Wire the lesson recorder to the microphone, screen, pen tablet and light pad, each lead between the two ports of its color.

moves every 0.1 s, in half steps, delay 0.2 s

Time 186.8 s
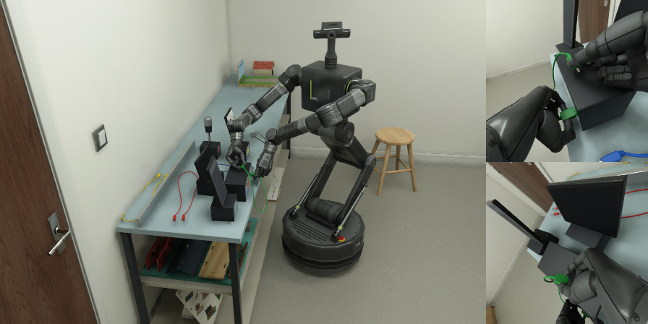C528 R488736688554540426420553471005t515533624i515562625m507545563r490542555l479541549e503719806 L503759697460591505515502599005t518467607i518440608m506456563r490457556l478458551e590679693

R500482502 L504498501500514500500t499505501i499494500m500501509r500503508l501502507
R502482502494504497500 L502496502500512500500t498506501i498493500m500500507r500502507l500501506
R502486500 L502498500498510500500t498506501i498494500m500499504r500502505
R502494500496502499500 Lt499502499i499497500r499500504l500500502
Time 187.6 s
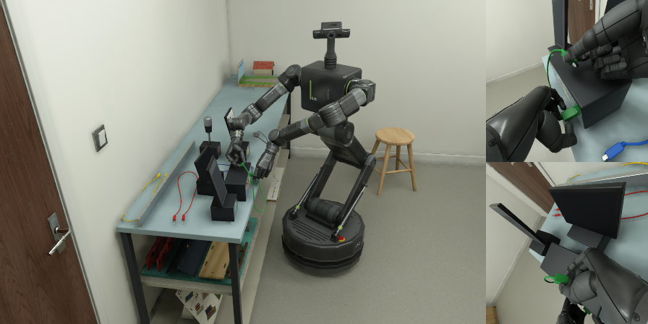C528 R488733688553538424421553471005t515533624i515562625m507545563r490542556l478542551e503719806 L504759697461592509526502597014t517474607i517432607m506456574r490460567l479461560e593678691

R502498500502500500500
Lt501499500
R502496500 L504494501r501500500
R502494502498500500500 L506486499r501500499
R502490502 L511468498
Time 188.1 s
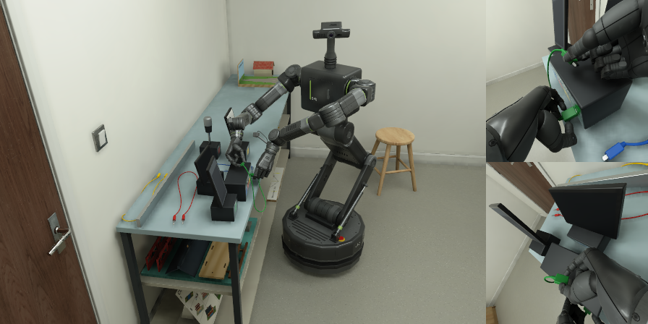C528 R488733688553539425421553471005t515533624i515562625m507545563r490542556l478542551e503719806 L504759697461592509526502597013t517473607i517433608m506457574r490460568l479461560e593677690

R502488502 L515452497r500500499
R502482500 L521440496
R504476501 L527434497e525450485
R514476501503496496500 L535422497501502504500e541442477
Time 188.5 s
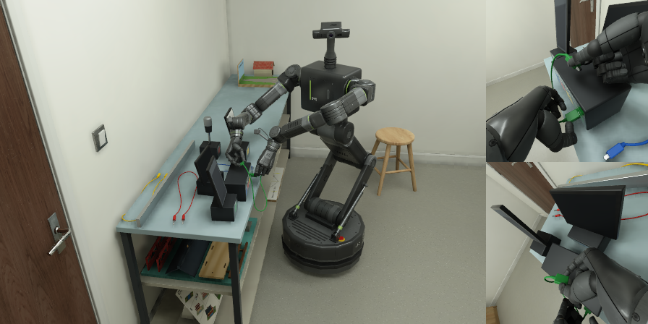C528 R488731688553538424421553471005t515533624i515562625m507545563r490542556l478542551e503718806 L506752697461592509526502597013t518473607i517433608m506457574r491460567l479461560e596671688

R528476501504494491500 L545410499503506507500
R536478501505492487500 L551402498504508511500
R538478501505492485500 L552398496505512515500
R534482505507492485500 L548400493507514518500
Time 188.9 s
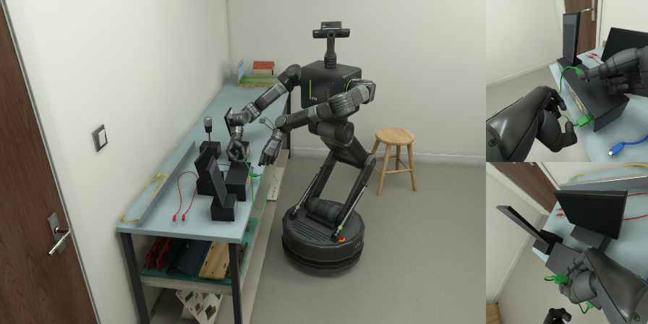C528 R490728688556537426423556470005t515533624i515562625m507545563r490542556l478542551e502717806 L512738696458590510528502596013t518473607i517433608m506457574r490460567l479461560e603662684

R531486506507494485500 L544402492506516520500
R529486506507494485500 L540406492506518522500e598476478
R529486508505492485500 L537414489508522524500e603484481
R529488510505492485500 L533422486509524526500e601500485
